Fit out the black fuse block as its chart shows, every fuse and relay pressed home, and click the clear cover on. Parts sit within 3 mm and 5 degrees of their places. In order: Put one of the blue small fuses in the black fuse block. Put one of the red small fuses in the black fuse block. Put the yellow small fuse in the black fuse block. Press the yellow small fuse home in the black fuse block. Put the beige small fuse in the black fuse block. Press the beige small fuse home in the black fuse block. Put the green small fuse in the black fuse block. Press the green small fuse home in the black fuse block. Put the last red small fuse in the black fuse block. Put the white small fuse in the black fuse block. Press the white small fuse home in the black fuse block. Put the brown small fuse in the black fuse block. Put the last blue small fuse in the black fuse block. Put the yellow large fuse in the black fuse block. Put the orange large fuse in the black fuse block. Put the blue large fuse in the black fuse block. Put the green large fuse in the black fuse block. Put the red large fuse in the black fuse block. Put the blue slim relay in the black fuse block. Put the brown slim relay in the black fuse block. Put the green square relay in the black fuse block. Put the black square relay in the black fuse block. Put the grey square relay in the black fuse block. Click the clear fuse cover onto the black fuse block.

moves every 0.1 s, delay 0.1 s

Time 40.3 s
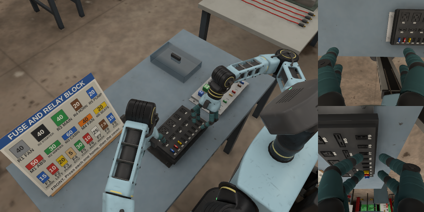C555 R549730393470589466575500433027t519479631i519522631m481521631r481479631e637692439 L494692341500600500565500576112t519566631i519434631m481434631r481566631e483657267

R547500551
R546500550
R546500550
R546500550
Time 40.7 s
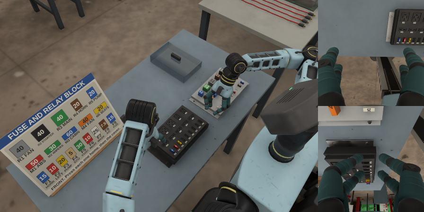C555 R566730412470589466575500433027t519479631i519522631m481521631r481479631e661681430 L494692341500600500565500576112t519566631i519434631m481434631r481566631e483657267

R546500551
R546504550
R543509547e519489483
R534520536
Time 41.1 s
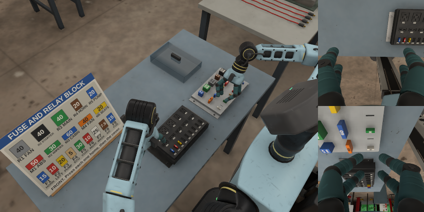C555 R581730429470589465575500434027t519479631i519522631m481521631r481479631e670674423 L494692341500600500565500576112t519566631i519434631m481434631r481566631e483657267

R523528524
R513531513
R506527506
R502520501
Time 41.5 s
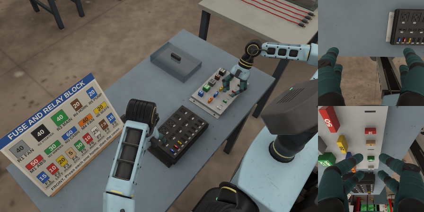C555 R588739438470589465575499434027t519479631i519522631m481521631r481479631e671674422 L494692341500600500565500576112t519566631i519434631m481434631r481566631e483657268

R501514499501500500500
R501508499
R501504499
hold
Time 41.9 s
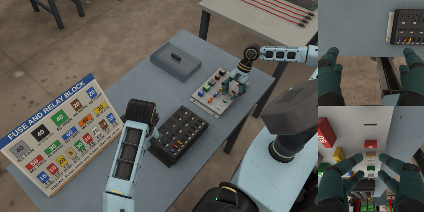C555 R588744438470589466575500434027t519479631i519522631m481521631r481479631e671675423 L494692341500600500565500576112t519566631i519434631m481434631r481566631e483657268

hold
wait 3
R499500498
Rt500500499
hold
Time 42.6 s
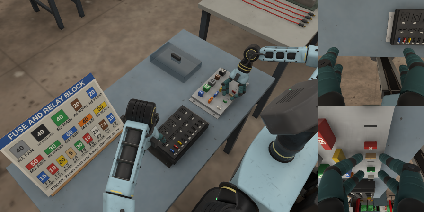C555 R588744438470589466575500434027t519479631i519522631m481521631r481479631e670675423 L494692341500600500565500576112t519566631i519434631m481434631r481566631e483657268

hold
hold
Rt500505500i500494500m500495500r500506500
R501499499499500501500t500511501i500489500m500489500r500511500
Rt500504501i500496500m500497500r500503500
